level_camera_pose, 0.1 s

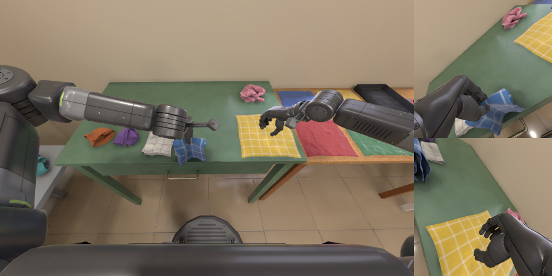R 257 464 394, 0 100 0, -57 0 82, 33, tips 15 23 124, 21 71 126, 4 72 125, -13 72 122, -28 74 109. L -69 439 326, 0 100 -3, 0 -3 -100, 0, tips 14 -37 125, 22 -51 126, 4 -51 126, -12 -47 122, -28 -50 109. Base. Head 0 52. Camera 1417, 0 80 60, 100 0 0
R564616348500600500443500582033t500500500i500500500m500500500r500500500l500500500 L483610331500600497500497400000t500500500i500500500m500500500r500500500l500500500 B500500500 E500500

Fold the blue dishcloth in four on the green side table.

R564616348500600500443500582034 L483611332500600497500497400000t504467484i497519491m501510495
